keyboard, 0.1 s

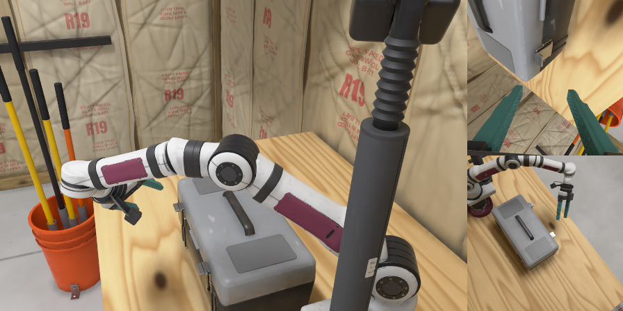R -198 546 775, 27 65 71, -75 60 -27, 64. Camera 1631, 0 49 87, 100 0 0

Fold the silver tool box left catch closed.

> a1 r8 s6 z16
